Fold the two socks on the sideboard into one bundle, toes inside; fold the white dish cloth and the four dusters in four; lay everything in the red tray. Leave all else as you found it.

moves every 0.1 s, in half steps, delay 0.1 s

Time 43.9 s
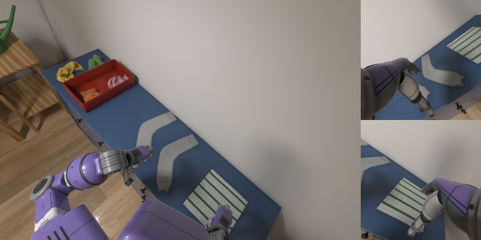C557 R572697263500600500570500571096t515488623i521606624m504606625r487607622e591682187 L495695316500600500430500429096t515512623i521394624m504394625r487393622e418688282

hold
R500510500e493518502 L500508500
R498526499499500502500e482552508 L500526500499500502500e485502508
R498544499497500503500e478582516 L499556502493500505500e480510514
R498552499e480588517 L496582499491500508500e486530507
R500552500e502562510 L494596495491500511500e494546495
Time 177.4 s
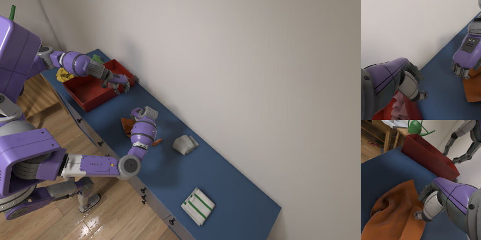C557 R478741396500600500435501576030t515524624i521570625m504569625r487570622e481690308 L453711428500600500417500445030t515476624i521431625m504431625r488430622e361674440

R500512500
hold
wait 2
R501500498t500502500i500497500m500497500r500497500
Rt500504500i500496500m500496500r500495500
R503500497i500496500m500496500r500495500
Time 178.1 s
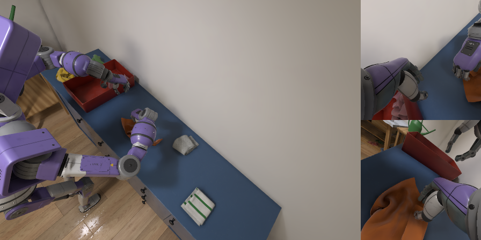C557 R478744396500600500435501576029t515525624i521569625m504569625r487569622e480691308 L453711428500600500417500445030t515476624i521431625m504431625r488430622e361674440

Rt500504500i500496500m500496500r500495500
R501500498t500503500i500496500m500496500r500495500
R501500498t500503500i500496500m500496500r500495500
R503500497t500503500i500496500m500496500r500495500
Rt500503500i500496500m500495500r500495500
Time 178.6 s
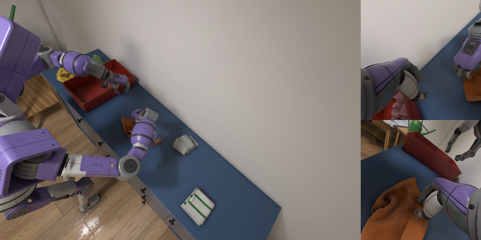C557 R478744395500600500435501576017t515530624i521563625m504562625r487561622e480691308 L453711428500600500417500445030t515476624i521431625m504431625r488430622e361674440

R501500498t500503500i500495500m500495500r500495500
R501500498t500504500i500495500m500495500r500495500
R503500497i500495500m500495500r500495500
R503500497t499504500i500495500m500495500r500494500
Rt499504500i500495500m500495500r500494500
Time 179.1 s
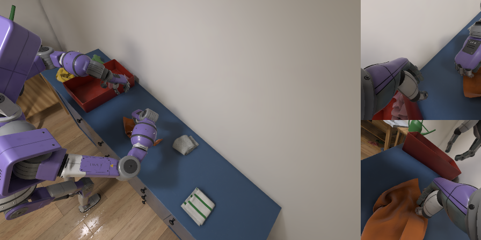C557 R479744395500600500435501576005t516535624i521556625m504555625r487554622e480691307 L453711428500600500417500445030t515476624i521431625m504431625r488430622e361674440

R501500498t500504500i500495500m500495500r500495500
Rt500504500i500494499m500495500
Rt500504500
Rt500505500
Rt500506500
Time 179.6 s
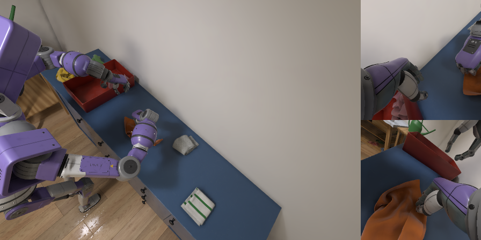C557 R479744394500600500435501576000t515539625i521549625m504548626r487547622e481691307 L453711428500600500417500445030t515476624i521431625m504431625r488430622e361674440

R500498500t500507499
R502492501500502500500i500498499
R506484502500504500500t502516493i499490496m501495497
R507480501500504500500t504528486i498483492m501491495
R507478501500504500500t505537479i497479489m501489493
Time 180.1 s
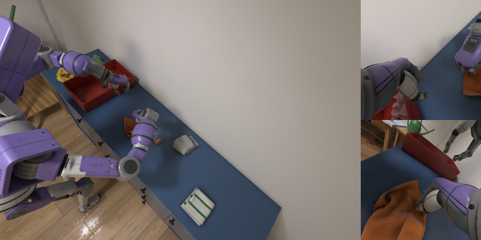C557 R480742395500600500436501577000t514541625i522549625m504548626r487547622e481691307 L453711428500600500417500445030t515476624i521431625m504431625r488430622e361674440

R506480502500504500500t506536481m501489494
R506482502500506500500t506533482
R511484499502508501500e507486492
R517486499503512503500
R518488497503514503500t502497501i500501500m500503500r500504500
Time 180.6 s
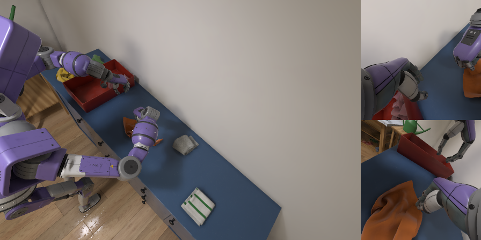C557 R483737395500600500442500581000t513546623i521549625m504547626r487547622e482687305 L453711428500600500417500445030t515476624i521431625m504431625r488430622e361674440

R517490496503514503500
R518490497502514501500t501499501
R518488497503514500500t502511496i499493497m501498498
R518488497504514501500t501508498i499494498m501498499
R518490497503512503500t501502499i500498499m500500499
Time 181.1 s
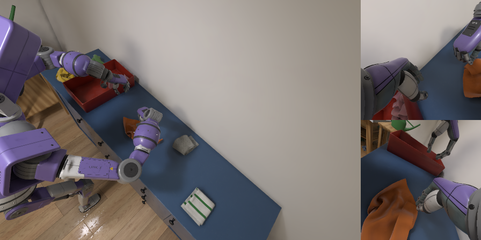C557 R487734394499600503452497588000t514544624i522552626m504550625r487551622e483686303 L453711428500600500417500445030t515476624i521431625m504431625r488430622e361674440

R511494499502508501500
hold
Rt501503498i499497499m500499500
hold
R497500500500498500500
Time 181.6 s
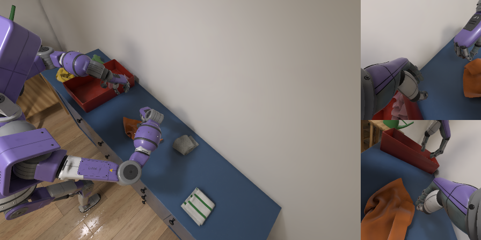C557 R489732394498600504457495590000t514543623i522552626m504550625r487551622e483686301 L453711428500600500417500445030t515476624i521431625m504431625r488430622e361674440

R492502501498492499500t500498500i500501500m500503500r500503500
R485506503498486499500t500490501i501511502m500508501r500508500
R483508504498484499500t500485500i501513501m500513500r500513500
R482508503498484499500t500487500i500512499m500512500
R482506503497484497500r500507500
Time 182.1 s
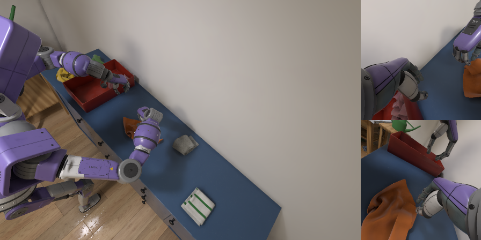C557 R486734395499600503448497586013t514533624i522562627m504560625r487561622e483687303 L453711428500600500417500445030t515476624i521431625m504431625r488430622e361674440

R480506504496484499500t501497500r500503500
R480506504497484500500t501499501i499501500
R482506503498484499500t501500501i499499500
R482508503498482499500
R483508504498484499500
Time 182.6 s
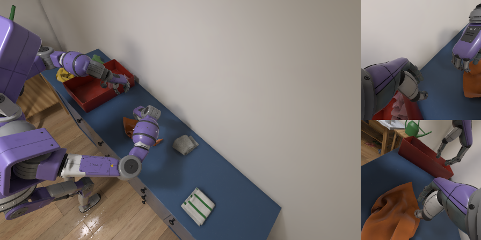C557 R481735395500600501436499577022t515528624i521566625m504565625r487566622e482688307 L453711428500600500417500445030t515476624i521431625m504431625r488430622e361674440

R489512504498490499500
R496516502498494499500
R500520500
R500520500500498500500
R500520500500496500500
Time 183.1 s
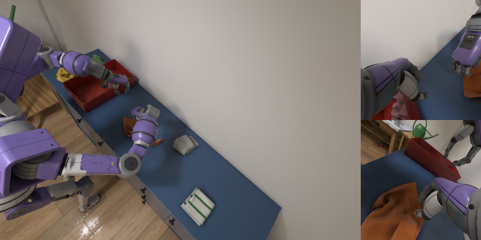C557 R479740396500600500430501571022t515528625i521565625m504565625r487566622e481690310 L453711428500600500417500445030t515476624i521431625m504431625r488430622e361674440

R500518500
R500514500
R500510500
R500508500
R500508500
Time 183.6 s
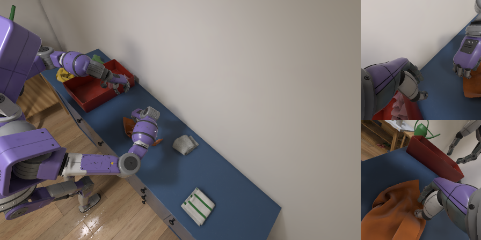C557 R479743396500600500429501570022t515528625i521565625m504565625r487566622e480691311 L453711428500600500417500445030t515476624i521431625m504431625r488430622e361674440

R500508500
R500508500
R500506500
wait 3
Rt500501500r500499500
Rt500506500i500496500m500495500r500494500
R499502502
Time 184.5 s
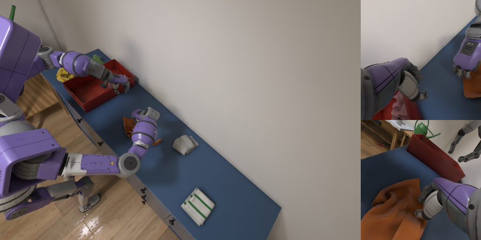C557 R479745396501600500429501570021t515528625i521565625m504565625r487565622e480692311 L453711428500600500417500445030t515476624i521431625m504431625r488430622e361674440

R496502502t500506500i500496500m500495500r500494500
R496502502t500506500i500495500m500495500r500494500
R497502503t500505500m500495500r500494500
R497502503t500506500i500495500m500495500r500494499
R496502502t500506500i500495500m500495500r500494499
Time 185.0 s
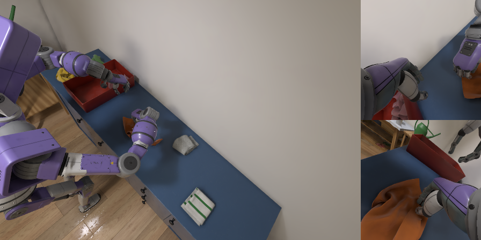C557 R478745397501600500429501570006t515536625i521558625m504556625r487555622e480692312 L453711428500600500417500445030t515476624i521431625m504431625r488430622e361674440

R496504502t500507499i500495500m500495500r500494500
R497504503t500508499i500495500m500494500r500495500
R497504503t500508499i500494500m500494500r500496500
R496504502t500502499i500494499m501494499
R496504502t501508497m501496498
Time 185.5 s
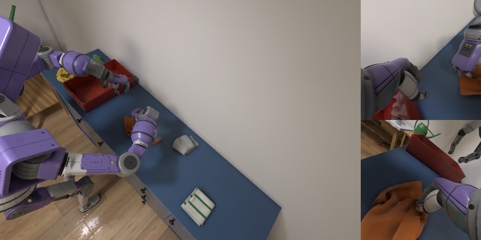C557 R478745397501600500429501570000t515541626i521552626m503551626r487548622e480692312 L453711428500600500417500445030t515476624i521431625m504431625r488430622e361674440

Rt502523491i499488495m501493496 L500500500
Rt504536484i498482492m501490495
Rt505538481i497480490m501489494
Rt505534482
hold
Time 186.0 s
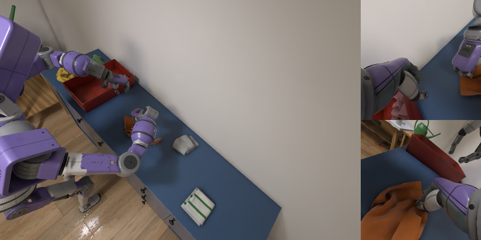C557 R477745397501600500429501570000t514548624i522551626m505546625r487547622e480692312 L453711428500600500417500445030t515476624i521431625m504431625r488430622e361674440

hold
R502492501500502500500
R504484501500504500500
R504480501500506500500
R503480500500506500500e507486495
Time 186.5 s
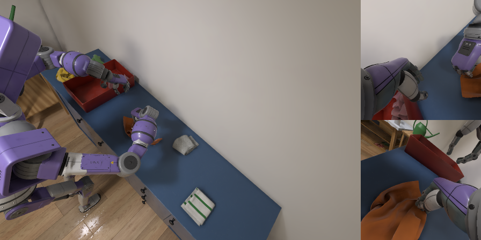C557 R478742397500600499431501572000t514549623i523550626m504546625r487547622e480691311 L453711428500600500417500445030t515476624i521431625m504431625r488430622e361674440

R504478501500506500500e508484494
R504480501500506500500
R502490501
Rt501495501i498500500m500504501r500504500
R500500500
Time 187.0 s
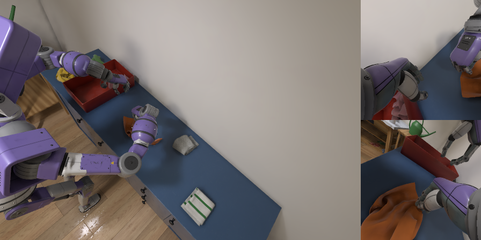C557 R479739398501600499434501575000t514548623i523551626m504546625r487547622e481689311 L453711428500600500417500445030t515476624i521431625m504431625r488430622e361675440

Rt500495501i499499500m500504501
Rt500498499
Rt500500499i500497499
Rt500501499m500501500
Rt501503499m500500499
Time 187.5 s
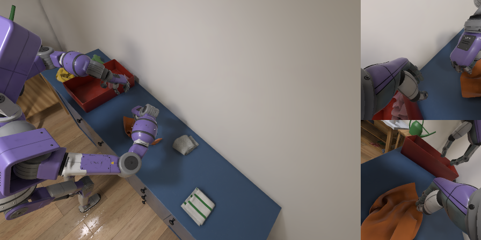C557 R479739398501600499434501575000t513542624i522550626m504550625r487551622e481689311 L453711428500600500417500445030t515476624i521431625m504431625r488430622e361675440

hold
Rm500499500
Rt501504499i500499500
hold
Rt501503499
R500500500502502501500t501502499i500499499
R503498497502504501500t500495500i501509502m500506500r500507501
R504496493500506500500t500484500i502516501m500513500r500514501
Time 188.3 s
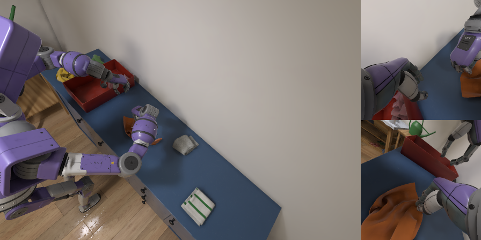C557 R479739398500600500434500575000t514543624i522551626m503550626r487551622e481689310 L453711428500600500417500445030t515476624i521431625m504431625r488430622e361675440

R505496491498506499500t500477501i501519501m500521500r500519501
R505496491500506500500i499516499r501513499
R505496491500506500500t501490500m500511500r501509499
R505496491500506500500i498504499r500505499
R505496491500508500500
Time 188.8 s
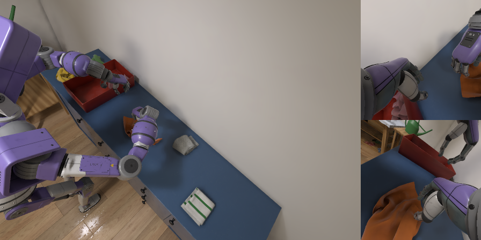C557 R480737395500600500439501579037t514520624i522574626m503572626r488571622e482688306 L453711428500600500417500445030t515476624i521431625m504431625r488430622e361675440

R504496493500508500500t501500500i499499499
R504498493500506500500
R505498491500506500500m501500500
R505496491500506500500
R505496491500506500500
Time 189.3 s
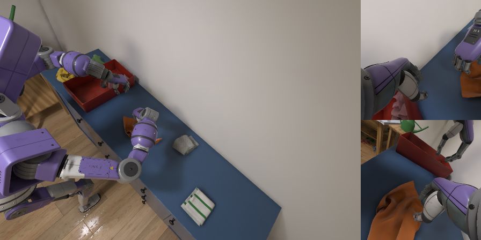C557 R481737393500600500443500582038t515520624i521573625m504573626r487574622e482688303 L453711428500600500417500445030t515476624i521431625m504431625r488430622e361675440

R505496491500506500500
R504498493500506500500
R502506494
R503516497
R501520498
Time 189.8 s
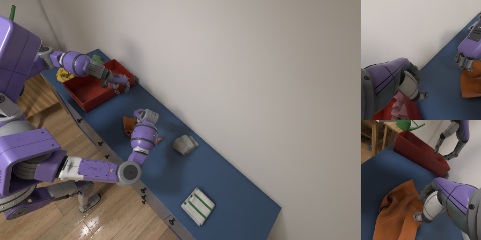C557 R482736391500600500448500585038t515520624i521573625m504573626r487574622e483687301 L453711428500600500417500445030t515476624i521431625m504431625r488430622e361675440

R500520500
R500520500
R501520498
R501520498
R501518498
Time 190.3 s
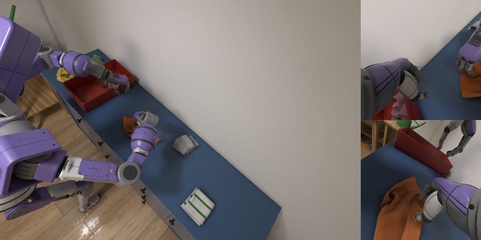C557 R482742391500600500448500585038t515520624i521573625m504573626r487574622e482689301 L453711428500600500417500445030t515476624i521431625m504431625r488430622e361675440

R501510498
hold
hold
Rt500503500i500497500m500496500r500497500
Rt500504500i500495500m500494500r500495500
Rt500504500
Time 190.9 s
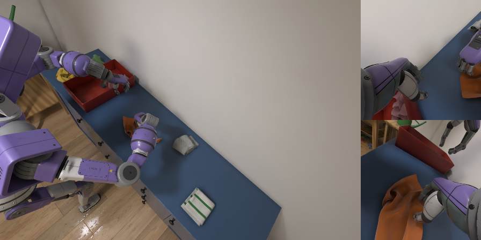C557 R483744391500600500448500585037t515521624i521572625m504573626r487573622e481690301 L453711428500600500417500445030t515476624i521431625m504431625r488430622e361675440

Rt500504500i500495500m500494500r500495500
Rt500503500i500495500m500494500r500495500
Rt500503500i500495500m500494500r500495500
Rt500504500i500495500m500494499r500495500
Ri500495500m500494500r500495500
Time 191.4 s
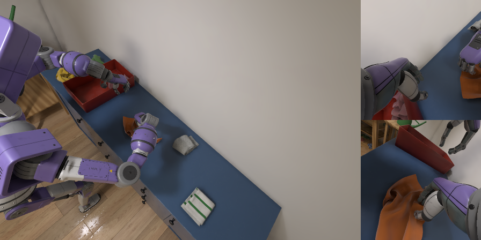C557 R483744391500600500448501585021t515526624i521564625m504562626r487564622e481690301 L453711428500600500417500445030t515476624i521431625m504431625r488430622e361675440

Rt500504500i500495500m500495500r500495500
Rt499504500i500495500m500495500r500495500
Rt499504500i500495500m500494500r500495500
Rt500505500i500495500m500495500r500495500
Rt500505500i500495500m500494500r500495500
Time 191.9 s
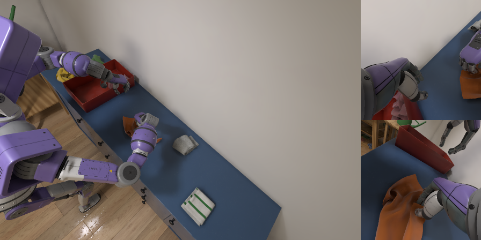C557 R483744391500600500448501585009t515531624i521557626m504555626r487557622e481690301 L453711428500600500417500445030t515476624i521431625m504431625r488430622e361675440

Rt500505500i500494500m500494500r500495500
Rt500505500i500494499m500494499r500495500
Rt500506500i500494499r500494500
Rt500507500
Rt500510497i500494498m500496498
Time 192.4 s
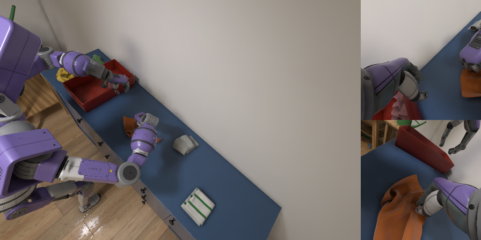C557 R483744391500600500448500585000t515535625i521551626m504549626r487549622e481690301 L453711428500600500417500445030t515476624i521431625m504431625r488430622e361675440

Rt502525491i499487495m500492496
Rt504537482i497480490m501489493
Rt504539480i496479489m502488493
Rm502489494
hold
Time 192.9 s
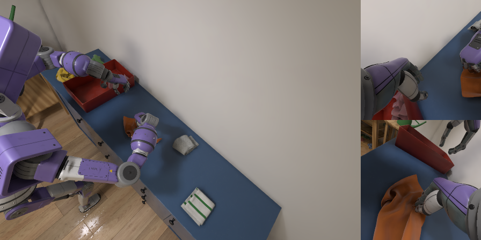C557 R483744391500600500448500585000t516538625i522549625m503547625r487547622e481690301 L453711428500600500417500445030t515476624i521431625m504431625r488430622e361675440

hold
hold
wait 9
R502490501500502500500
R503480503500504500500
R506476502
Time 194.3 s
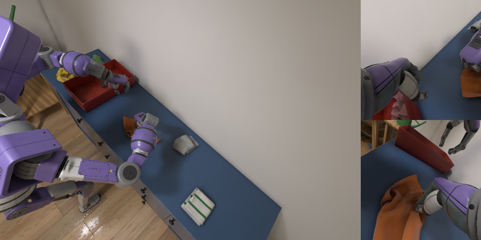C557 R483743391501600500448500586000t516538625i522549625m504547626r487547622e482690300 L453711428500600500417500445030t515476624i521431625m504431625r488430622e361675440

R506476502500502500500
R504476501500504500500
R504476501
R503484503
hold
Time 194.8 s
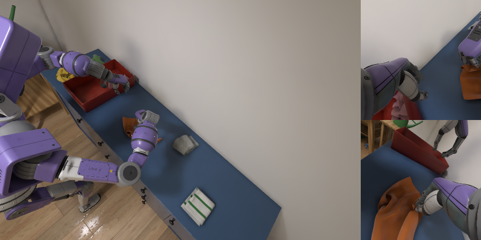C557 R484737391501600500451501587000t516538625i522549625m504547626r487547622e482688300 L453711428500600500417500445030t515476624i521431625m504431625r488430622e361675440

R500500500
hold
R500500500499502502500
R509494505499510502500
R519488509500518500500
R525484511501522498500
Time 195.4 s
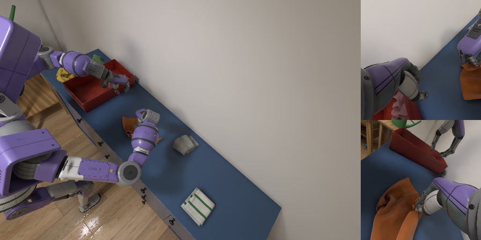C557 R485736392500600499453501588000t516538625i522549625m504547626r487547622e483687301 L453711428500600500417500445030t515476624i521431625m504431625r488430622e361675440

R524484512501522498500e504486501
R524484512500522500500
R522486511500522500500
R522494511500522500500
R525498511501522498500
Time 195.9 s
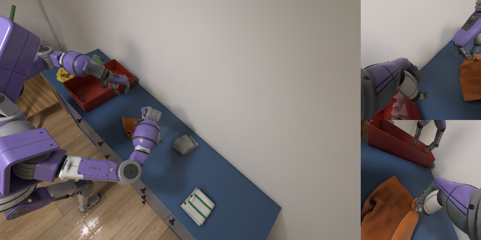C557 R491732395500600499472501596000t516538625i522549625m504547626r487547622e483685301 L453711428500600500417500445030t515476624i521431625m504431625r488430622e361674440

R524502512501522498500i497478489
R524504512500522500500
R524504512500522500500
R524502512500524500500
R524502512501524498500
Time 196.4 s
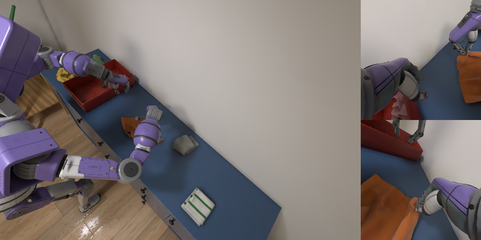C557 R499732399500600500495500600000t516538625i521549625m504547626r487547622e483685304 L453711428500600500417500445030t515476624i521431625m504431625r488430622e361674440

R522504511501522498500
R513502506500512500500
R506500502
hold
hold
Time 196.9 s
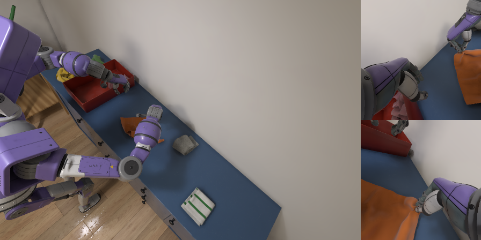C557 R502732401500600500508500600000t516538625i521549625m504547626r487547622e483685305 L453711428500600500417500445030t515476624i521431625m504431625r488430622e361674440

L501518480500510500500t500503500i500497500m500497500r500497500
L503534463500520500500
L504540456500524500500
L504540456500524500500
L504540456500522500500
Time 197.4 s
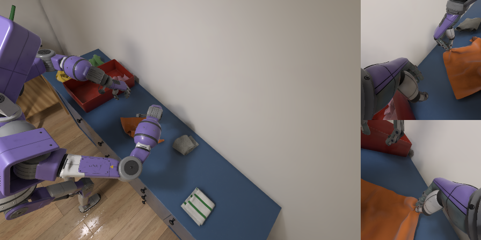C557 R502732400500600500508500600000t516538625i521549625m504547626r487547622e483685305 L454719420500600500409500459036t515479624i521428625m504428625r488427622e362679439

L505540454500522500500
L505540454500524500500
L504538459500522500500
L503536466500518500500
L503532476498512499500
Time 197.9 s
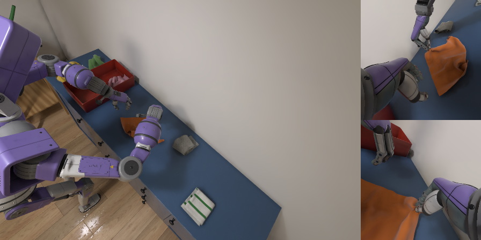C557 R502732400500600500508500600000t516538625i521549625m504547626r487547622e483685305 L455729408500600500402500478036t515479624i521428625m504428625r488427622e363685436

L503530481498510499500
L503528484500508500500e504508495
L504530483500508500500e507508495
L504530483500508500500
L503530481500510500500
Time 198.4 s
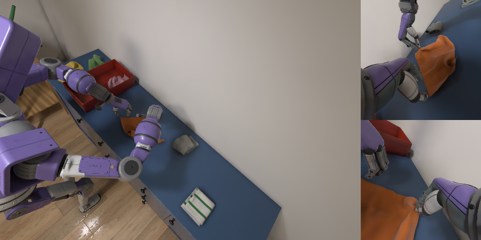C557 R502732400500600500508500600000t516538625i521549625m504547626r487547622e483685305 L456737404500600500401500486036t515479624i521428625m504428625r488427622e364687435

L503528481500510500500
L502524489
L500518497
L500514500
L499512502
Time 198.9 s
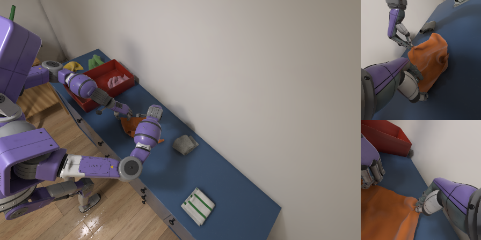C557 R502732400500600500508500600000t516538625i521549625m504547626r487547622e483685305 L456744401500600500400500491036t515479624i521428625m504428625r488427622e365691433

L500514500
L500514500
L500508500
hold
Li500500501
hold
Lt500497500i500501500m500502500r500503500
Lt500495500i500505500m500504500r500505500
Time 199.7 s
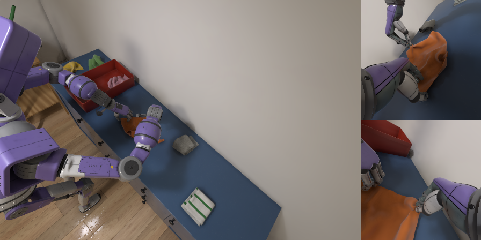C557 R502732400500600500508500600000t516538625i521549625m504547626r487547622e483685305 L457745401500600500400500491035t515478624i521429625m504428625r488428622e364693432

L502504501m500504500r500505500
Lt500496500m500504500r500505500
L502504501t500496500i500505500m500504500r500505500
L502504501t500496500i500505500m500504500r500505500
L502504501t500496500i500505500m500504500r500505500
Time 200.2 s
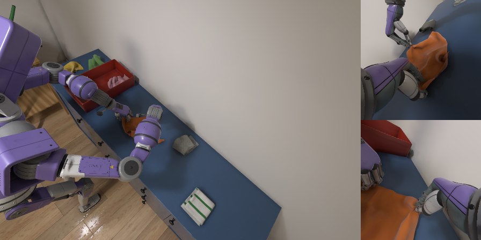C557 R502732400500600500508500600000t516538625i521549625m504547626r487547622e483685305 L457745401500600500400500491022t515472624i521435625m504435625r488436622e365693432

L502504501t500496500i500505500m500504500r500505500
L503504500t500496500i500505500m500504500r500506500
Lt500496500i500505500m500504500r500506500
Lt500496500i500505500m500504500r500506500
L500504500t500496500i500505500m500504500r500506500
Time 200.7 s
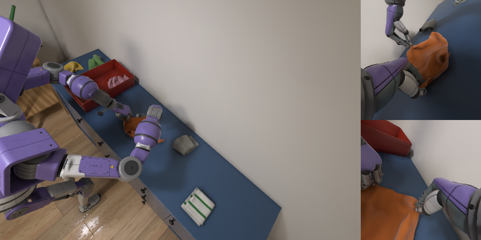C557 R502732400500600500508500600000t516538625i521549625m504547626r487547622e483685305 L458745401500600500400500491010t515466624i521442625m504440625r488444622e365693432

L502504501t500496500i500505500m500504500r500506500
L503504500t500495500i500506500m500504500r500506500
Lt500495500i500506499m500504500r500505499
Lt500494499i500506498m500505500
Lt500493499m500505500
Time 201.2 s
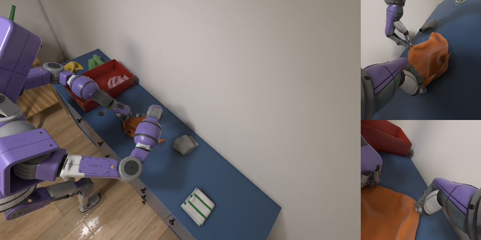C557 R502732400500600500508500600000t516538625i521549625m504547626r487547622e483685305 L458745401500600500400500491001t515463625i521448626m504446625r488452622e366692432

Lt500497499i500505499m500506500
Li500501500m500506500
L499506502t500488496i499505498m500503498
Lt502473490i498512495m501505496
Lt504462482i498519491m501508494
L499500502t504461480i498521489m501510494
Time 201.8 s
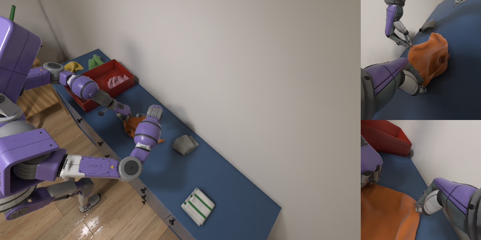C557 R502732400500600500508500600000t516538625i521549625m504547626r487547622e483685305 L458745401500600500400500491000t516462625i521449626m504449625r488453621e366692432

L499490504500502500500
L499480504
L497474503500502500500t504465481i498523489
L497472503500504500500
L499472504e499478510
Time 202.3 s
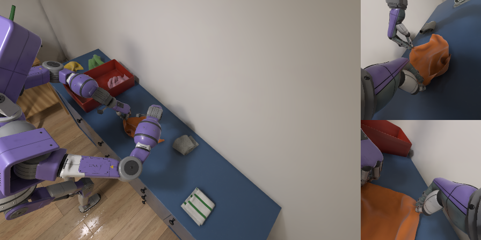C557 R502732401500600500508500600000t516538625i521549625m504547626r487547622e483685305 L458742402500600500400500492000t516458624i521447626m503452624r488453621e366691433

L499476504500502500500
hold
hold
L500500500
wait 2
R495474490508504499500 L499472507499502492500
